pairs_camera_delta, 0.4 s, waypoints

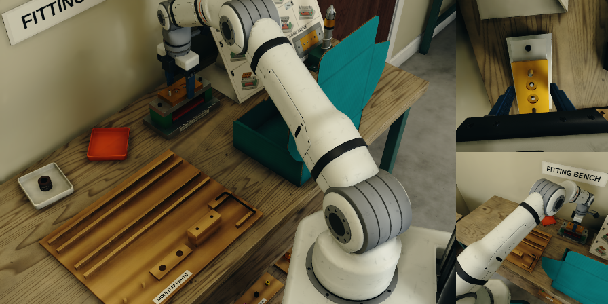R -127 -172 1556, 0 71 70, 73 48 -49, 66. Base. Camera 1913, 0 -71 -70

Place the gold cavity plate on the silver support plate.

position x=+1 y=-3 z=-4 rotation rx=+0.0 ry=+0.1 rz=+0.0 grip=+5 | base forward=+0 left=+0 turn_left=+0.0
